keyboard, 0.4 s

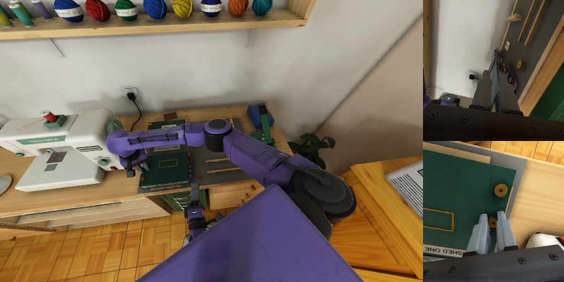R -313 601 283, 0 100 0, -87 0 -49, 15. L -69 598 198, -13 0 99, 10 99 1, 13. Base. Head -31 54. Camera 1425, 0 81 59, 100 0 0

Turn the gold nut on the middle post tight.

R> e30 x6
